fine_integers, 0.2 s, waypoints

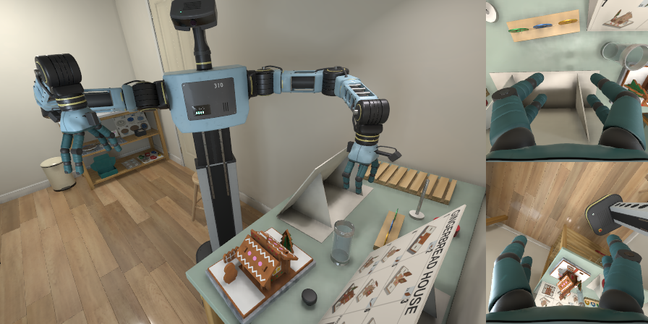R 382 -360 363, 0 0 -100, -86 50 0, 112, tips 19 -66 131, 19 66 131, -19 66 131, -19 -66 131. L 525 378 193, 0 -1 -100, 45 -89 1, 66, tips 19 41 131, 19 -41 131, -19 -41 131, -19 41 131. Base. Camera 1040 -96 606, -87 19 -45, 25 96 -8
38233,-35974,36297,15656,-27228,-6,11170,1857,-6589,13114,1857,6577,13118,-1857,6572,13121,-1857,-6571,13121,52542,37753,19290,30513,7194,34,6625,1861,4132,13068,1857,-4113,13094,-1857,-4080,13112,-1857,4052,13059,0,0,0

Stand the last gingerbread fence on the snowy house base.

38260,-35963,36291,15653,-27225,1,11170,1857,-6583,13116,1857,6567,13123,-1857,6567,13123,-1857,-6567,13122,48943,45554,18597,30433,7801,-68,6622,1862,4161,13062,1857,-4101,13091,-1857,-4065,13113,-1857,4052,13059,-7,3,2
